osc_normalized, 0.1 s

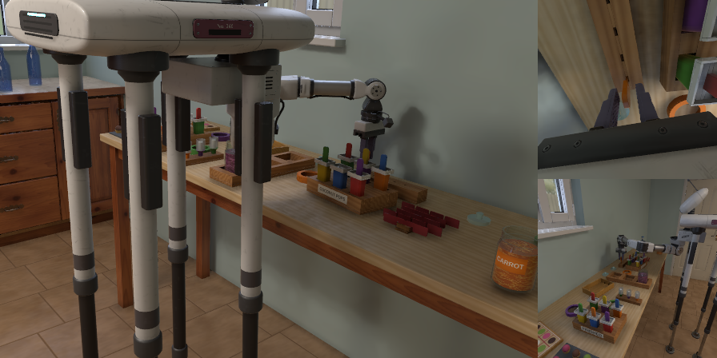R 784 41 958, 0 2 -100, -100 -1 0, 26. Base. Camera -589 -966 1407, 65 70 -31, 74 -67 4

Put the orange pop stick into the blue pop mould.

[-0.001, 0.001, -0.003, 0.000, 0.000, 0.000, 0.52, 0.000, 0.000, 0.000]
